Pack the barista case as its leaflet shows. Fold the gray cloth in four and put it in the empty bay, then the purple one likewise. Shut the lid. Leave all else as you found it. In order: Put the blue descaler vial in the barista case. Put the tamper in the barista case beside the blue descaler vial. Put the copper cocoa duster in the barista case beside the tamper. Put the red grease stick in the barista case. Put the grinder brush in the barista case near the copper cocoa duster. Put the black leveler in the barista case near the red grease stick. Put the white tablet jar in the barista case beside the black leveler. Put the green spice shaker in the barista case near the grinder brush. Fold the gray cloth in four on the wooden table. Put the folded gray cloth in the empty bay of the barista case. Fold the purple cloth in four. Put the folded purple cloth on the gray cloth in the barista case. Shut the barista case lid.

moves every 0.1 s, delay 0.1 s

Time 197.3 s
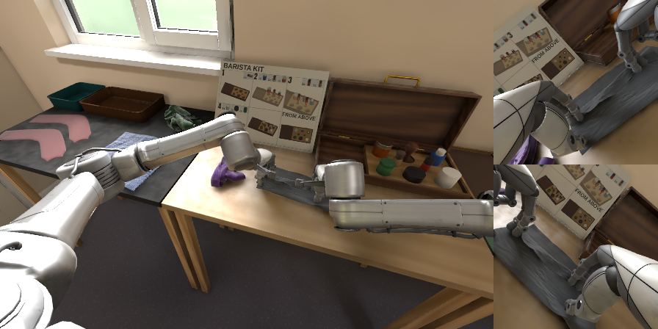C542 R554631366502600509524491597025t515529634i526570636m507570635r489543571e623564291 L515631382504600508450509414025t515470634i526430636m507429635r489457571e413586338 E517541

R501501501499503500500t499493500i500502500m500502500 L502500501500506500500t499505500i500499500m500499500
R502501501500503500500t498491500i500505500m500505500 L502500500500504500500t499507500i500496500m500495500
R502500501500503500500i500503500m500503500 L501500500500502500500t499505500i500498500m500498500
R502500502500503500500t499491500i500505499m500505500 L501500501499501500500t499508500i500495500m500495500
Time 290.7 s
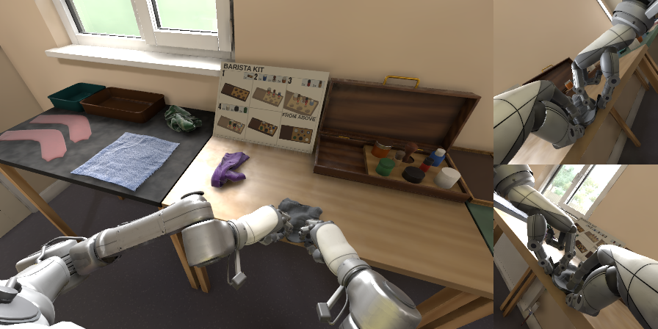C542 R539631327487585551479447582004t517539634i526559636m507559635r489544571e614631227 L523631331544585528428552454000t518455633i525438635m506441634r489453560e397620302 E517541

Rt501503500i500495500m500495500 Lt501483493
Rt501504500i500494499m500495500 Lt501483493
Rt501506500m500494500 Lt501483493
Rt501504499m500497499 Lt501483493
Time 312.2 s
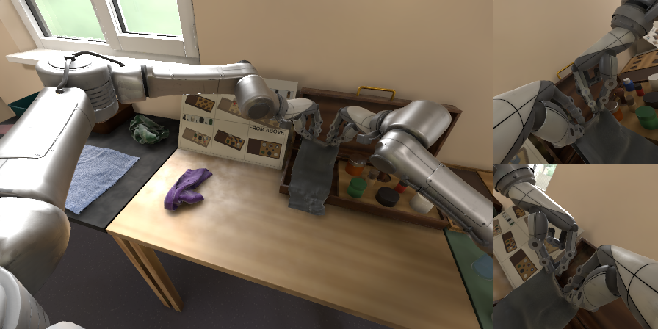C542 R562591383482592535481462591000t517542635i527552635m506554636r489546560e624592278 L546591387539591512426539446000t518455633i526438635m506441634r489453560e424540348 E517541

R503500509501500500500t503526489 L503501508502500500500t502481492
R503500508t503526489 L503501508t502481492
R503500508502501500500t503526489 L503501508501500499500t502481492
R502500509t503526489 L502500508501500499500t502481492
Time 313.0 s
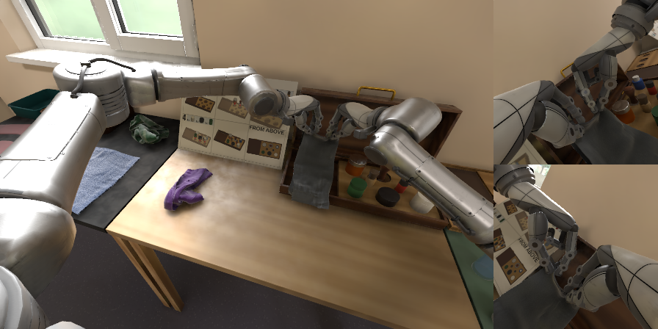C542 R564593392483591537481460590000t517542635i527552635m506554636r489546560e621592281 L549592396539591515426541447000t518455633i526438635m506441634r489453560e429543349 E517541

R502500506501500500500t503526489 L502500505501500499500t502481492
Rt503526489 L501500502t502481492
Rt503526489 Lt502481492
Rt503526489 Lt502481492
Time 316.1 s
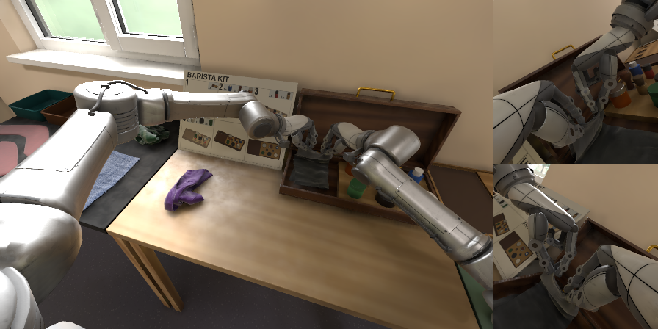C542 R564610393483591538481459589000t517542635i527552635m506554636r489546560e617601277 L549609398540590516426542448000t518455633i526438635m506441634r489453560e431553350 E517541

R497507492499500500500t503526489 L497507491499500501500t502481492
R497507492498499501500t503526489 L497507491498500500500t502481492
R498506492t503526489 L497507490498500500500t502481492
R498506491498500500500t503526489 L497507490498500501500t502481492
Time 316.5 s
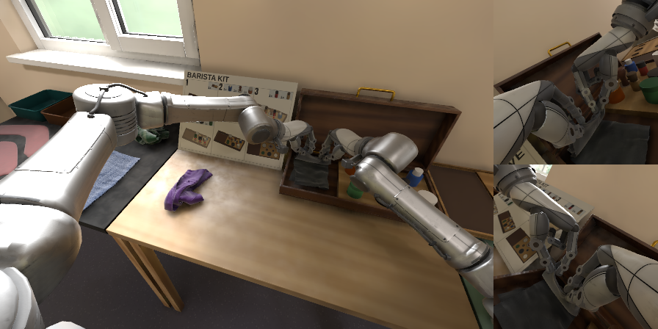C542 R563613391482591536481461590000t517542635i527552635m506554636r489546560e617604275 L548613395539591514426540447000t518455633i526438635m506441634r489453560e429554350 E517541

R497507491t503526489 L497506490t502481492
R497507492499500501500t503526489 L498506490499500501500t502481492
R497507492499500501500t503526489 L498507490498500500500t502481492
R497506491498500500500t503526489 L497507491498500500500t502481492
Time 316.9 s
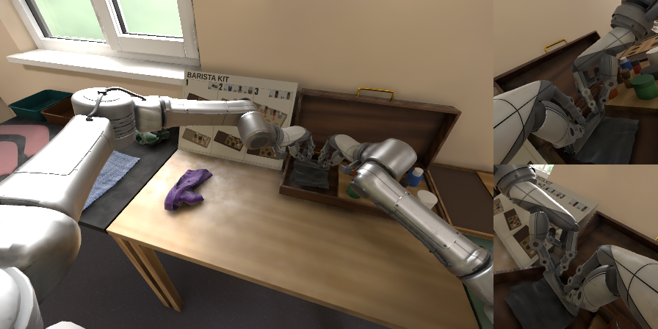C542 R562617387482592534481462591000t517542635i527552635m506554636r489546560e617606273 L547616391538592512425539446000t518455633i526438635m506441634r489453560e428556349 E517541

R497506491498500500500t503526489 L497507491t502481492
R497506492t503526489e503502498 L497506490499500501500t502481492
R498506492499500501500t503526489e503502498 L498506490t502481492
R498505493t503526489 L498506492499500501500t502481492
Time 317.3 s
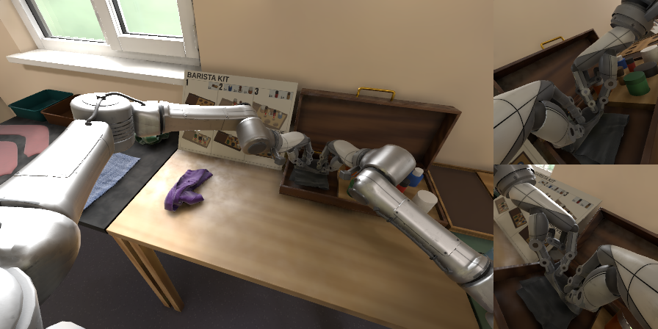C542 R561619384481593533482464592000t517542635i527552635m506554636r489546560e618607271 L546619388538592510425537445000t518455633i526438635m506441634r489453560e427558349 E517541

R498505493499500500500t503526489 L498505492499500500500t502481492
R498505493498500500500t503526489 L497505492498500500500t502481492
R498505493t503526489 L497505492t502481492
R498505493t503526489 L498505493t502481492
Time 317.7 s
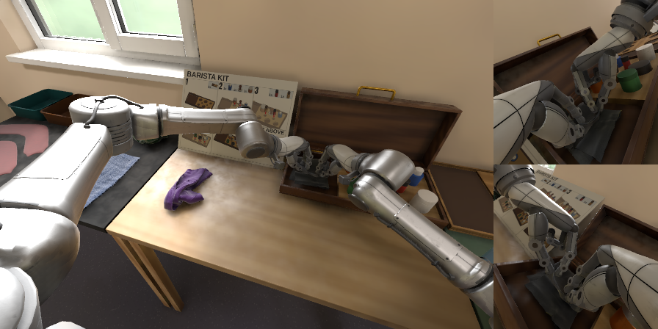C542 R560622381481593531482466592000t517542635i527552635m506554636r489546560e618608269 L545621385538592508425536444000t518455633i526438635m506441634r489453560e426560348 E517541

R498505493499500500500t503526489 L499505493t502481492
R498504494t503526489 L499504493499500501500t502481492
R499503495t503526489 L498502494t502481492
Rt503526489 L499500497t502481492
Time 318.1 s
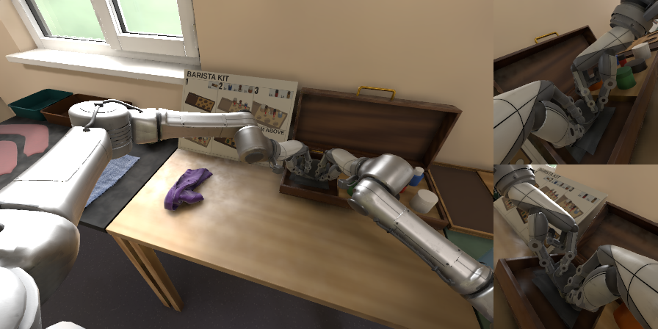C542 R560624379481594529482467593000t517542635i527552635m506554636r489546560e618609268 L544624383537593507425535444000t518455633i526438635m506441634r489453560e425561348 E517541

Rt503526489 Lt502481492
Rt503526489 Lt502481492
Rt503526489 Lt502481492
Rt503526489 L500500498t502481492
R499501497t503526489 L499501496t502481492
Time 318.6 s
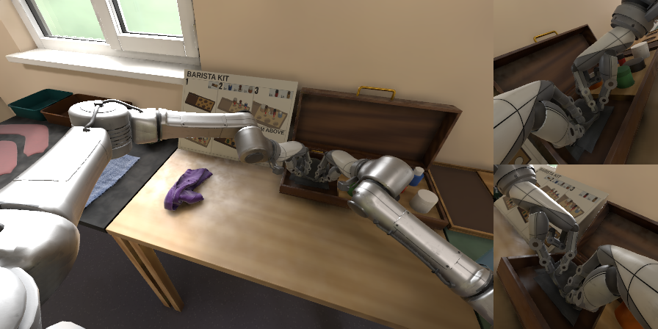C542 R559625378481594529482467593000t517542635i527552635m506554636r489546560e618610267 L544624383537593507425534444000t518455633i526438635m506441634r489453560e425561348 E517541

R499502496t503526489 L499503495t502481492
R499503495t503526489 L499503495t502481492
R499504495t503526489 L499504494t502481492
R499504495t503526489 L499504494t502481492
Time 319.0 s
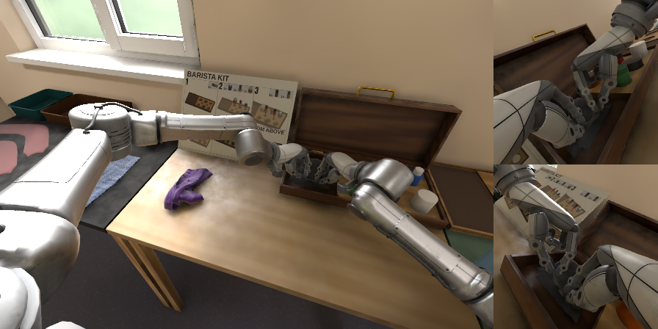C542 R559626377481594529482467593000t517542635i527552635m506554636r489546560e618611266 L544625381537593507425534444000t518455633i526438635m506441634r489453560e424563348 E517541

R498504496t503526489 L499504495t502481492
R499504496t503526489 L499503496t502481492
Rt503526489 L499502496t502481492
R500500498t503526489 Lt502481492
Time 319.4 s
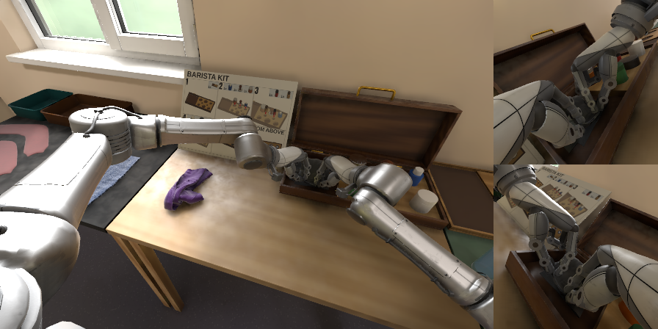C542 R559628376481594529482467593000t517542635i527552635m506554636r489546560e618612265 L543627380537593507425534444000t518455633i526438635m506441634r489453560e424565347 E517541

Rt503526489 Lt502481492
Rt503526489 Lt502481492
Rt503526489 Lt502481492
Rt503526489 Lt502481492
Rt503526489 Lt502481492
Rt503526490 Lt502482492
R499499500t502519493i496494498m500492495r500499503 L501499499t501487495i498509497m500506497r500501502
R499498502t501510497i497499499m500497497r500499506 L502498500t500498499i499504499m501501500r500503507
R499498502t500500499i499507500m500506499r500497510 L503498501t499508501i499498500m501494501r500502506
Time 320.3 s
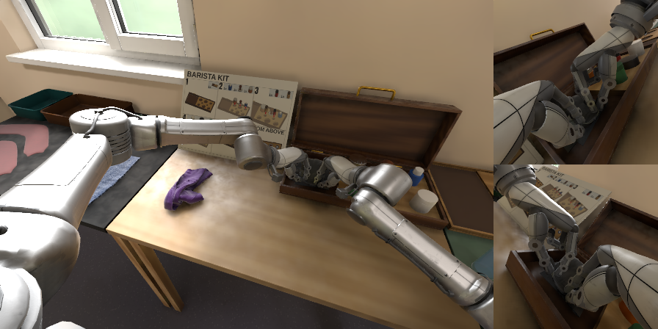C542 R559628376481594529482467593000t517542635i526553635m507554636r489546562e618612265 L543627380537593507425534444000t518455633i526438636m506441634r489454561e424565347 E517541

R499498502t501504499i500505501m500501499 L503498501t499506501i500499500m501497501r500502508
R499498502t500500499i500509500m500504499r500499505 L503498501t498509501i500495500m500494500
R499498503i500504499 L502497500t499503500i500498500m500498500
R499498503t499495500i500505499m499506500 L502497500t499504500i500496500m500496500
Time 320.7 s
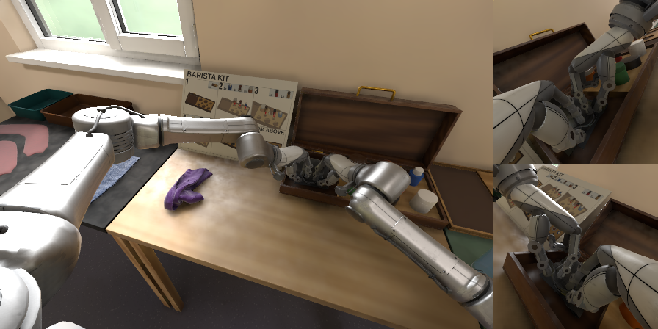C542 R558627377481594529482467593001t517543634i526561636m507559635r489543571e618612266 L545627381537593507425534444012t516463634i526436635m507436635r489457571e425565348 E517541

R499497502t499493500i500505499m500508500 L502497500t499505500i500494500m500494500
R500497499t498490500i500508500m500509500 L500498498t499505500
R500498495i500507500m500507500 L497498496
R500497493t499495500i500507501 L496498495i500497500
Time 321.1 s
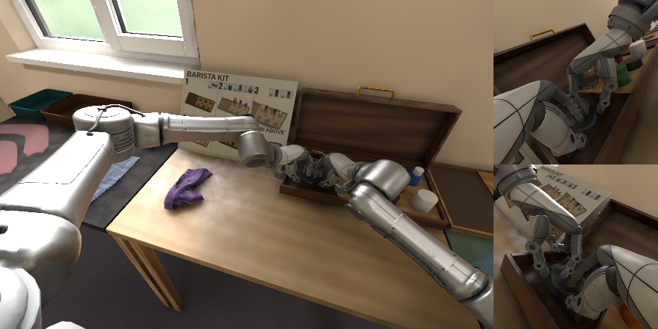C542 R558627378481594529482467593018t516534634i525567635m507568635r489543572e617611267 L545626381537593507425534444022t515469634i525431635m507430635r489457571e425564348 E517541

R500497493i500505501 L495497494
R501497493i500501500 L494497495
R502497493i500499500 L494497495i500501500
R501496493 L495495495
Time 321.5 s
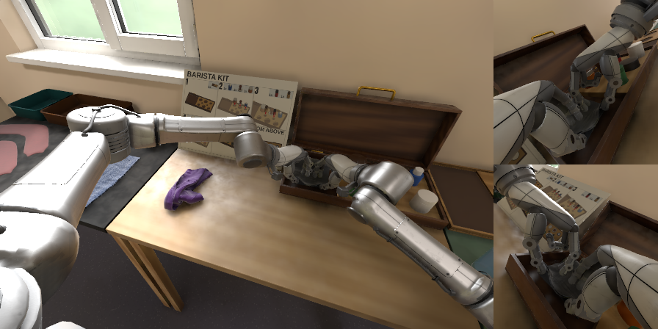C542 R559626375481594530482467593024t515531634i525572635m507571635r489543572e618612265 L543625379537593507425534444024t515469634i525429635m507429635r489457571e423564347 E517541

R501495494i500499500 L496493495
R501491495 L497489496
R501487495 L496486496
R500485495 L496485497
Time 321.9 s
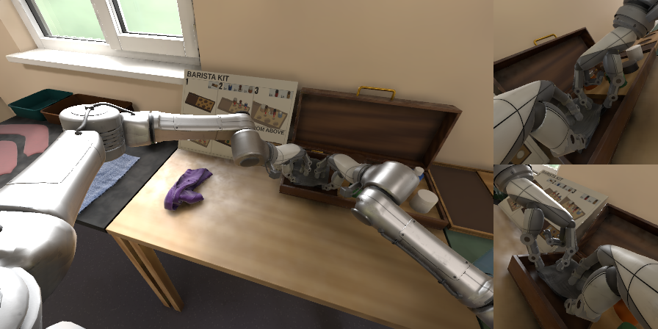C542 R559623373481594529482467593024t515531634i525571635m507571635r489543572e620611264 L541622378537593507425534444024t515469634i525430635m507429635r489457571e421563347 E517541

R501485495t500499500i500501500m500501500 L496485496t500502500i500498500m500499500
R502484495 L493483497
R503482495t500498500i500502500m500502500 L489481498m500498500
R503479494t500498500i500502500m500502500 L487479499t500502500i500498500m500498500
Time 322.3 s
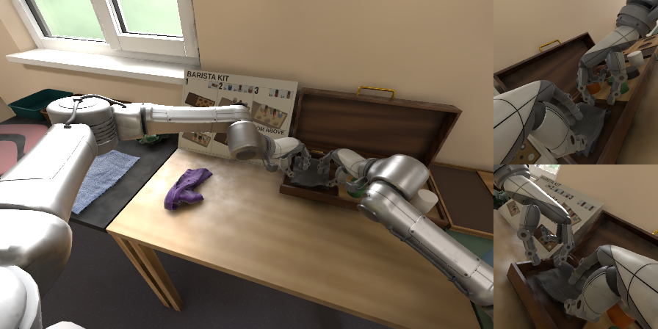C542 R560617371481594529482467593026t515530634i525572635m507572635r489543572e622608264 L538616377537593507425534444027t515471634i525428635m507428635r489457571e418558346 E517541

R503476493 L486479500m500498500
R504477493t500498500i500502500m500502500 L486480499t500502500i500497500m500498500
R504480494 L488481499i500498500
R503485495t500498500i500502500m500502500 L491485499t500502500m500498500
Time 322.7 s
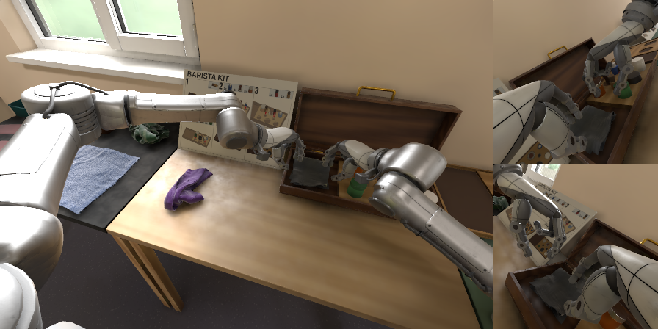C542 R562608369481594530482467593030t515527634i526574635m507574635r489543572e625604265 L533607378537593507425534444031t515473634i525425635m507426635r489457571e412551345 E517541

R502490496 L494491499
R501495498 L497495499
hold
R500499499
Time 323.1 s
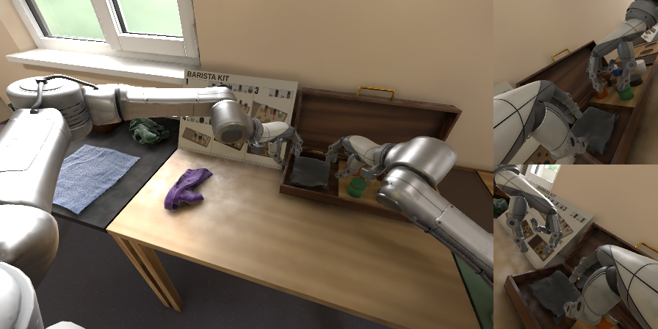C542 R562605368481594529482467593033t515526634i526576635m507576635r489543572e627601265 L531604378537593507425534444034t515474634i525425635m507424635r489457571e410548344 E517541

hold
hold
B498505500
B494515500
B489526500
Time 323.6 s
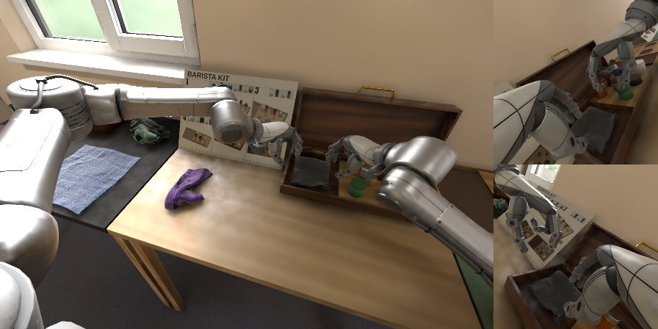C542 R562605368480594529482467593033t515526634i526576635m507576635r489543572e627601265 L530604378536593507425534444034t515474634i525425635m507424635r489457571e409548344 E517541

B485535500
B481544500
R499499499500500500500 B478551500
B476557500
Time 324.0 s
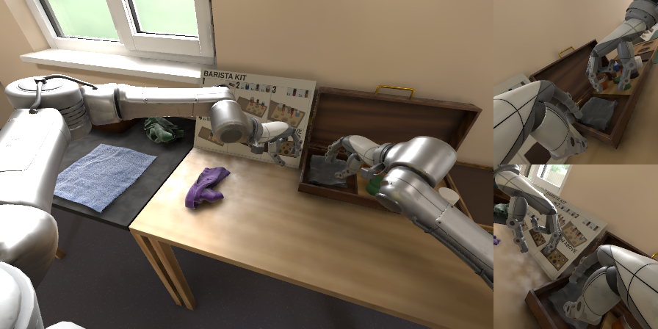C542 R562605368480594529482467593033t515526634i526576635m507576635r489543572e629601266 L530604377537593507425534444034t515474634i525425635m507424635r489457571e412548344 E517541

B475560500
B474562500
B473562500
B474560500
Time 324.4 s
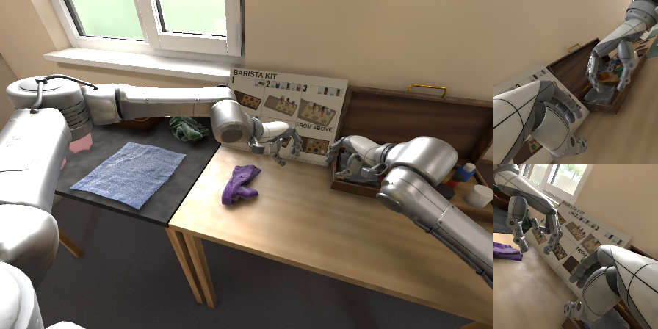C542 R563605368480594529482467593033t515526634i526576635m507576635r489543572e631601266 L531604378537593507425534444034t515474634i525425635m507424635r489457571e413548344 E517541

B476556500
B479551500
B481544500
B485535500
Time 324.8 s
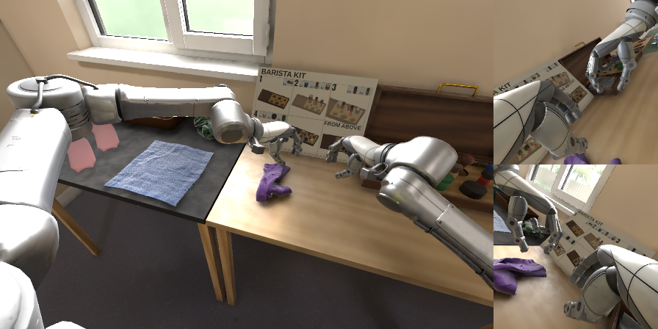C542 R563605368481594529482467593033t515526634i526576635m507576635r489543572e630601266 L531604378537593507425534444034t515474634i525425635m507424635r489457571e413548344 E517541

B489525500
L503499498500500500500 B494514500
hold
hold
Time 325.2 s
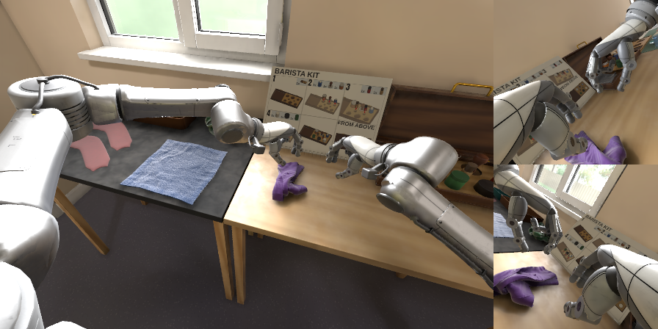C542 R563604368481594529482467593033t515526634i526576635m507576635r489543572e629601265 L531604378537593507425534444034t515474634i525425635m507424635r489457571e411548344 E517541

R501499499
hold
hold
hold
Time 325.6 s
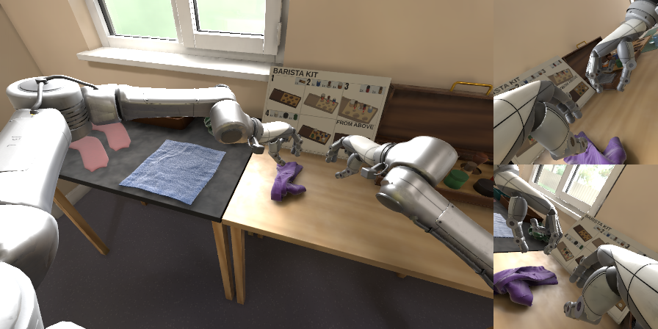C542 R562604368480594529482467593033t515526634i526576635m507576635r489543572e627601265 L531604378537593507425534444034t515474634i525425635m507424635r489457571e409548344 E517541

hold
hold
R499499500500499500500 L497498498
R497498501499497499500 L493496497500499501500
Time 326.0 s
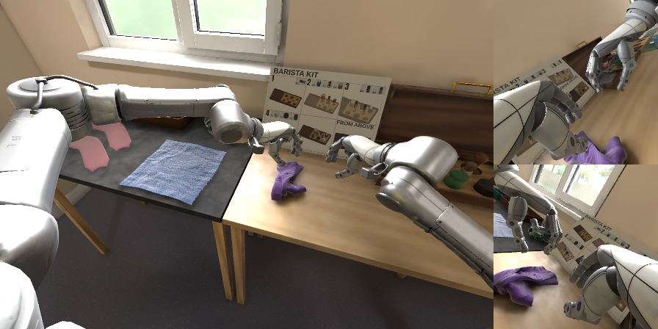C542 R562604368480594529482467593033t515526634i526576635m507576635r489543572e627601265 L530604378537593507425534444034t515474634i525425635m507424635r489457571e409548344 E517541

R495498503499494497500 L487494495501498503500
R493498506498492496500t500499500 L482492494501498504500
R491498508497489496500 L477490492501498505500
R489497509497487495500i500501500m500501500 L472489491500497505500
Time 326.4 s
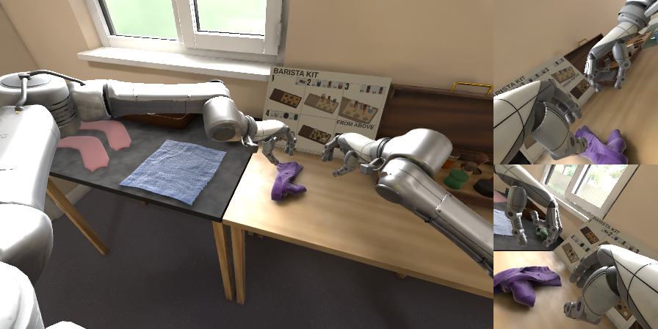C542 R560604370482595525472471591034t514526634i526576635m507576635r489543572e627598269 L524601376533594509425532442034t515474634i525425635m507424635r489457571e406546342 E517541

R489497509497487495500 L470488490500497506500
R489497509497487495500 L470487490501497506500
R489497510497487495500 L470487490501497506500
R489497510497487495500t500499500 L470488490501497507500
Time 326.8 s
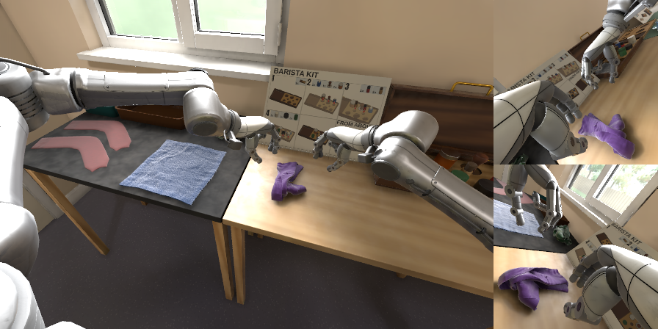C542 R556604374485597517452478585035t514525634i526577635m507577635r489543572e627589276 L511597373525596511425526439034t515474634i525425635m507424635r489457571e397539337 E517541

R488497510496487495500 L470488490500497507500
R488497510496486495500m500501500 L470489490500497506500
R489498509497486495500 L470492490499496505500
R489498509497487495500 L471495489498496504500i500499500
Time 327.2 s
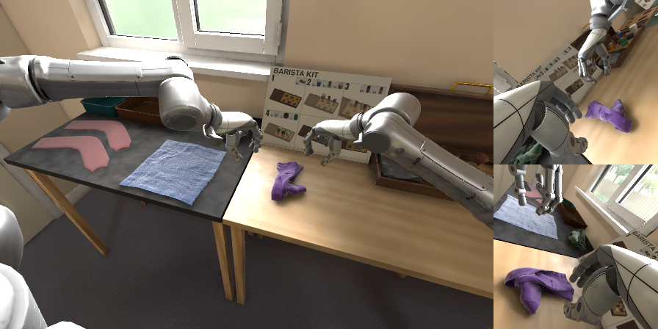C542 R551603378490599509435487575036t514525634i526577635m507577635r489543572e623580285 L498592369516598513426520436034t515474634i525425635m507424635r489457571e388533330 E517541

R488498509497487495500 L474497490498497503500
R488499510497487494500t500499500i500501500 L478498492498498503500
R487501510497488494500 L485499494499498502500
R486503510497489495500 L492499496499499501500
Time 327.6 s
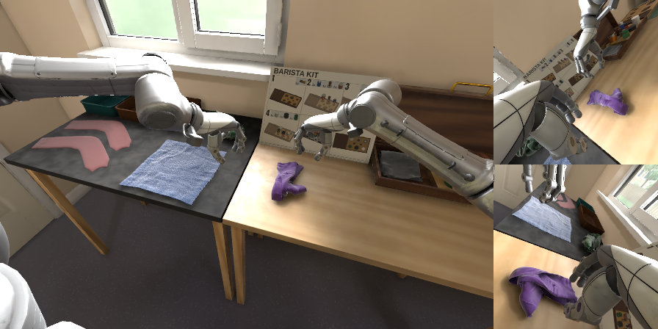C542 R546603383497600503421496561037t514524634i526577635m507577635r489543572e616573294 L487592365511599511429516432034t514474634i525424635m507424635r489457571e381530322 E517541

R485506510497489495500 L497499497
R484508510497489494500
R483510511498490493500
R482512511498491493500
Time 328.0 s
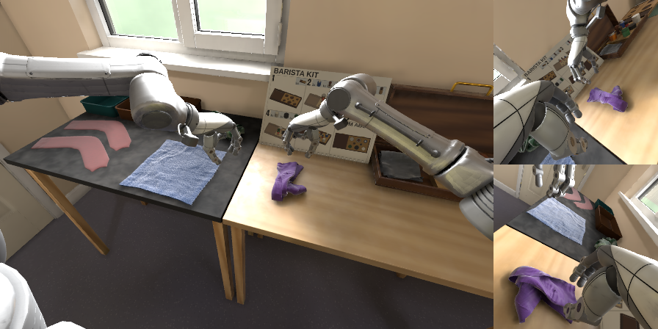C542 R539607387505600498412506547037t514524634i526578635m507577635r489543572e605569303 L486592365511599510429515431034t514474634i525424635m507424635r489457571e379529321 E517541

R481513511498491494500
R481514511498491494500
R481514511498491494500
R481513511498491494500
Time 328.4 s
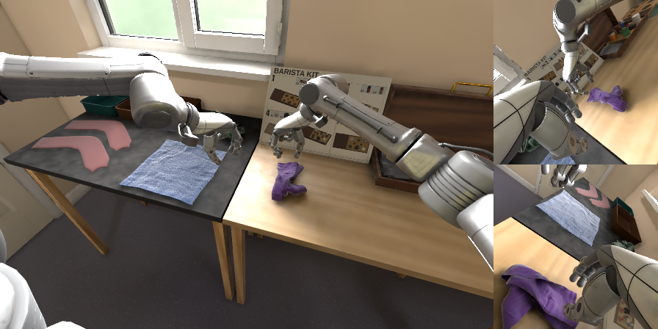C542 R532613393515599495407516534037t514524634i526578635m507577635r489543572e590566310 L486592365511599510429515431034t514474634i525424635m507424635r489457571e380529321 E517541

R483512509499492494500
R487509507500493495500
R491506504500495497500 L501499498
R495504501500497498500
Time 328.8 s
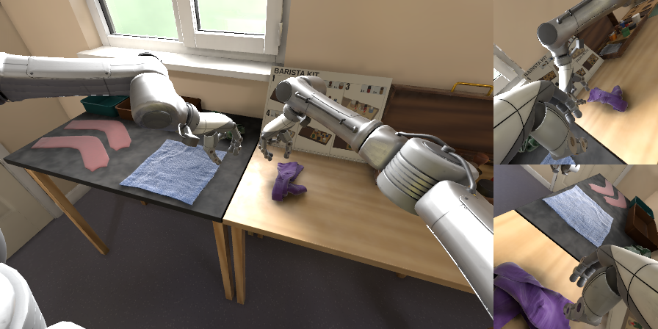C542 R526618397523597495406523523038t514524634i526578635m507578635r489543572e572563315 L486592365511599510429515431034t514474634i525424635m507424635r489457571e380529321 E517541

hold
hold
R500499498500500500500
R500499498
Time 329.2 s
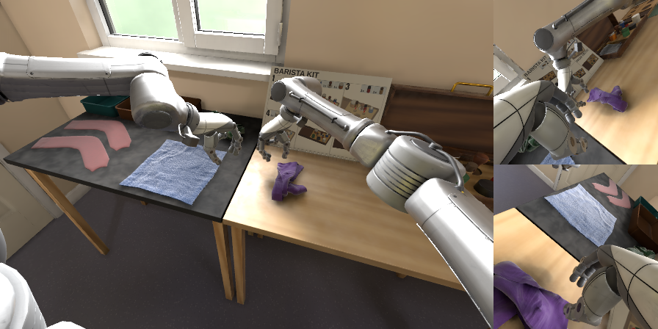C542 R525619397524597495405525521038t514524634i526578635m507578635r489543572e568562316 L486592364511599510429515431034t514474634i525424635m507424635r489457571e380529321 E517541

hold
hold
hold
R502499497
hold
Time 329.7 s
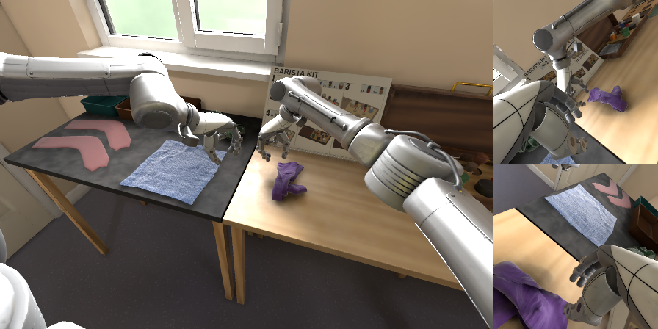C542 R524619397524597495405525521038t514524634i526578635m507578635r489543572e567562316 L486592364511599510429515431034t514474634i525424635m507424635r489457571e380529321 E517541

hold
hold
R501501497
R502503497
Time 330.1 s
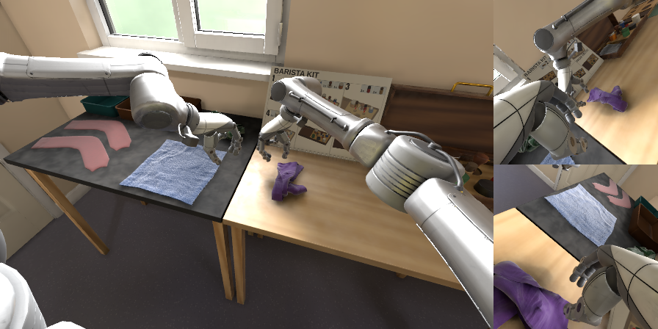C542 R525619397524597495405525521038t514524634i526578635m507578635r489543572e567562316 L486592364511599510429515431034t514474634i525424635m507424635r489457571e380529321 E517541

R503507496500500499500
R504509496
R504510496500500499500
R504510496
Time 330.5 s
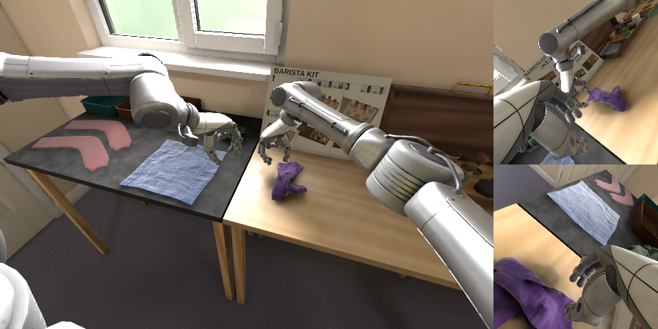C542 R526623397525597494406526521038t514524634i526578635m507578635r489543572e568564315 L486592364511599510429515431034t514474634i525424635m507424635r489457571e380529321 E517541

R503509496
R504507496
R504506496
R504506497
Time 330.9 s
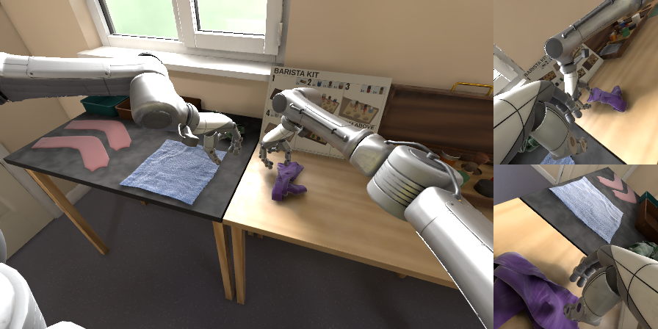C542 R527627396526597494406526521038t514524634i526578635m507578635r489543572e569567315 L486592364511599510429515431034t514474634i525424635m507424635r489457571e380529321 E517541

R504505497
R504504497
hold
hold
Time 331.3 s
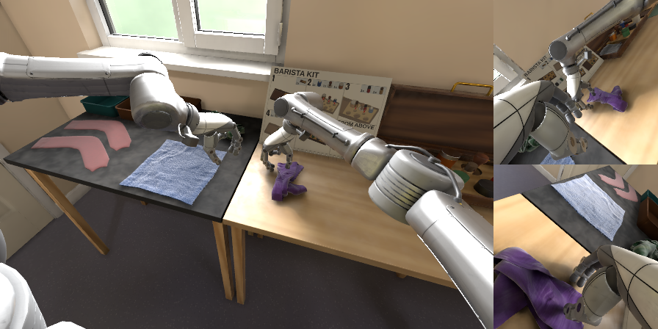C542 R528629396526597494406526521038t514524634i526578635m507578635r489543572e570568314 L486592364511599510429515431034t514474634i525424635m507424635r489457571e380529321 E517541

Rt500501500i500499500m500499500
Rt500504500r500500499
R501499497t501511498i499495499m500495499r500500497
Rt500501500i500499500m500499500r499500500
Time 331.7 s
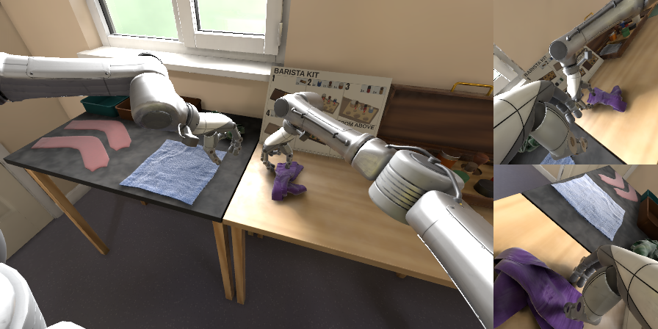C542 R528629396526597494406526521034t515526634i526577635m507576635r489543571e570569314 L486592365511599510429515431034t514474634i525424635m507424635r489457571e380529321 E517541

Rr500500501
Rt499495501
Rt500498500
R501499498t500505499i500498499m500498499
R502499498t500501500i500499500m500499500
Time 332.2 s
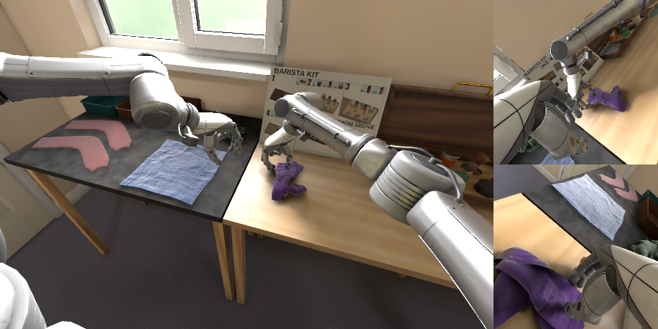C542 R529630395526597494406526521033t515526634i525576635m507576635r489543571e571569314 L486592365511599510429515431034t514474634i525424635m507424635r489457571e380529321 E517541

hold
Rt500506499i500498500m500497500r500500499
R501499497t501515496i499493498m500493498r500500497
Rt500500501i500498500m500499500r500500501
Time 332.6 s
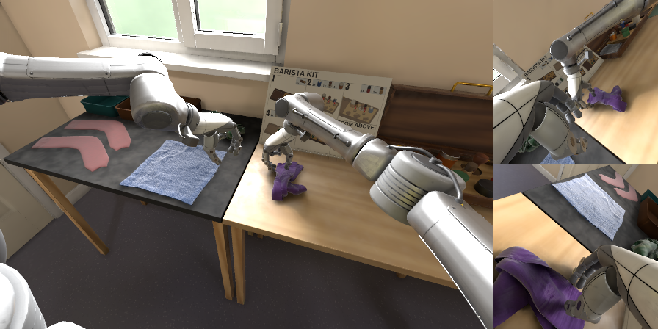C542 R529630395526597494406526521025t516532633i525573635m507573635r489543570e571569314 L486592365511599510429515431034t514474634i525424635m507424635r489457571e380529321 E517541

Rt499499500i500500501m500499500r500500501
Rt500506499i500497500m500496500r500501499
Rt500498501i500499500m500499501r500500501
R501499498t499498501m500501501r500500501
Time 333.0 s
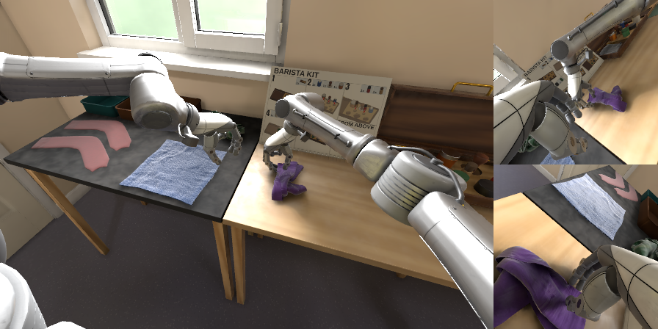C542 R529630395526597494406526521015t517538632i525569635m507568634r489544570e571569314 L486592365511599510429515431034t514474634i525424635m507424635r489457571e380529321 E517541

Rt500503499i500497499m500498499r500500499
R501499497t500499501i500499501m500499501r500500501
R501499497t500502500i500500501m500499500r500500501
Rt500510497i500496499m500495498r500500498
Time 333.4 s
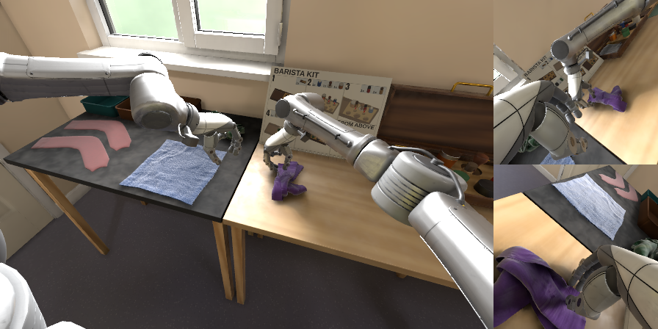C542 R529630395526597494406526521017t516535634i525569635m507568635r489544571e572569314 L486592365511599510429515431034t514474634i525424635m507424635r489457571e380529321 E517541

R501499498t500498501i500499500m501500500r500499500
R501499498t499495501m500502501r500500501
Rt499502500i500498500m500499500r500500501
R501499497t500499500i500499500m500499500
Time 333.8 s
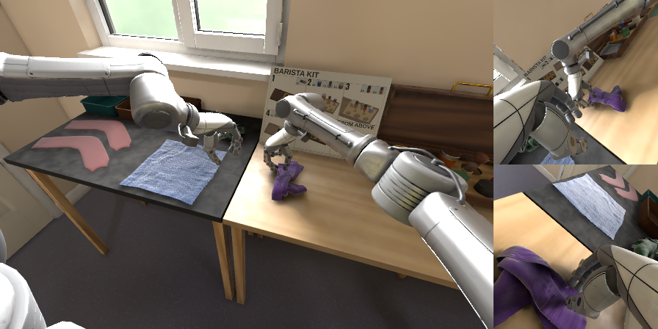C542 R529630395526597494406526521016t516535634i525568635m507568635r489543571e572569314 L486592365511599510429515431034t514474634i525424635m507424635r489457571e380529321 E517541

R502499497t500499500m500500501
Rt500506498i500496499m500497499r500500499
R501499498t501516495i499492498m499492497r500500497
Rt502520493i499490497m499491496r500500497
